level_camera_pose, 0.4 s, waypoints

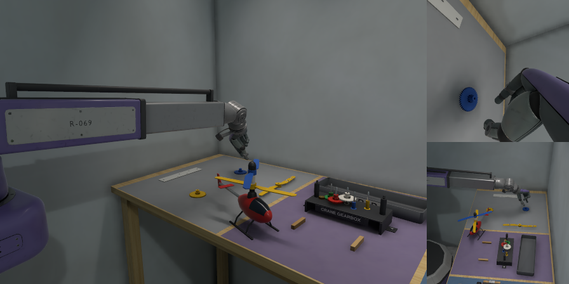R 112 319 1180, 43 90 12, -28 1 96, 14, tips 15 24 122, 15 71 123, 7 36 87, -8 32 78, -18 32 70. Base. Camera 399, -1 22 98, 100 3 0
R528580545543590512472501596014t500500500i500500500m500500500r500500500l500500500 B500500500

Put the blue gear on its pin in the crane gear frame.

R525591550543589514469500595015l501500500
